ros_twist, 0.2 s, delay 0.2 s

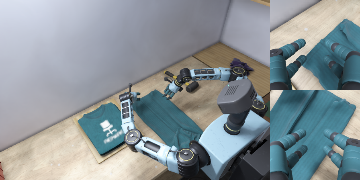R 566 -87 1009, 35 32 -88, 58 -81 -6, 31, tips 18 -24 131, 19 24 131, -19 23 132, -19 -24 131. L 712 95 987, 50 -54 -67, -69 -72 6, 34, tips 19 25 131, 19 -25 131, -19 -25 131, -19 25 131. Base. Camera -155 610 2049, 60 -37 -71, -56 -83 -5

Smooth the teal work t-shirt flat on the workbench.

right_twist: {linear: {x: 0.145, y: -0.015, z: -0.016}, angular: {x: 0.28, y: -0.28, z: 0.07}}
right_gripper: {position: 0.033}
right_thumb: {thumb_x: 0.000, thumb_y: 0.000, thumb_z: 0.000}
right_index: {index_x: 0.000, index_y: 0.000, index_z: 0.000}
right_middle: {middle_x: 0.000, middle_y: 0.006, middle_z: 0.000}
right_ring: {ring_x: 0.000, ring_y: -0.005, ring_z: 0.000}
left_twist: {linear: {x: 0.011, y: -0.006, z: 0.002}, angular: {x: -0.09, y: -0.02, z: 0.03}}
left_gripper: {position: 0.035}
left_thumb: {thumb_x: 0.000, thumb_y: 0.000, thumb_z: 0.000}
left_index: {index_x: 0.000, index_y: 0.000, index_z: 0.000}
left_middle: {middle_x: 0.000, middle_y: 0.000, middle_z: 0.000}
left_ring: {ring_x: 0.000, ring_y: 0.000, ring_z: 0.000}
cmd_vel: {linear: {x: 0.000, y: 0.000}, angular: {z: 0.00}}
